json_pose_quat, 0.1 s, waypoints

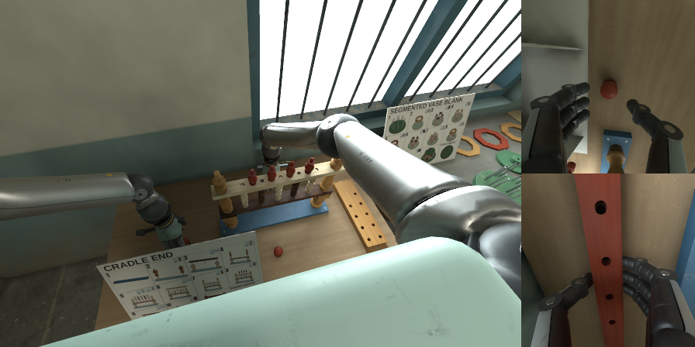R 606 -182 747, -4 0 -100, -100 1 4, 37, tips 0 -28 144, 23 26 147, 0 26 147, -23 27 147. L 417 215 806, -7 0 -100, 100 0 -7, 55, tips 0 37 145, 23 -35 146, 0 -35 146, -23 -35 146. Base. Head -14 55. Camera 127 -16 1547, 55 -14 -82, -24 -97 0
{"right": {"position": [0.606, -0.182, 0.747], "rotation": [0.013, 0.703, -0.711, -0.015], "gripper": 0.037, "thumb": [0.000, -0.028, 0.144], "index": [0.023, 0.026, 0.147], "middle": [0.000, 0.026, 0.147], "ring": [-0.023, 0.027, 0.147]}, "left": {"position": [0.417, 0.215, 0.806], "rotation": [0.025, -0.707, -0.706, 0.025], "gripper": 0.055, "thumb": [0.000, 0.037, 0.145], "index": [0.023, -0.035, 0.146], "middle": [0.000, -0.035, 0.146], "ring": [-0.023, -0.035, 0.146]}, "base": [0.000, 0.000, 0.000], "head": [-0.245, 0.960]}

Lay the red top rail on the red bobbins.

{"right": {"position": [0.597, -0.181, 0.806], "rotation": [0.014, 0.707, -0.707, -0.013], "gripper": 0.022, "thumb": [0.000, -0.017, 0.141], "index": [0.023, 0.018, 0.145], "middle": [0.000, 0.018, 0.145], "ring": [-0.023, 0.019, 0.145]}, "left": {"position": [0.416, 0.214, 0.806], "gripper": 0.054}, "base": [0.000, 0.000, 0.001], "head": [-0.235, 0.962]}
